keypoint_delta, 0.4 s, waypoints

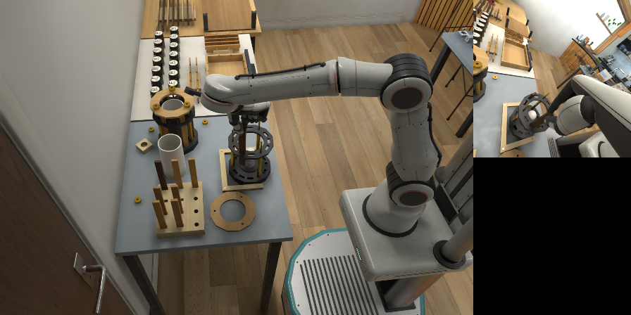R 22 839 817, 3 100 3, 53 -4 85, 0, tips 22 54 176, 23 79 178, 9 64 90, -15 61 79, -31 59 72. Base. Camera 1950, 0 77 64, 100 0 0

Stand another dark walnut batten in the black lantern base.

R501558500497500500497500500t501511496i502489496m500500500r500500500l501500500
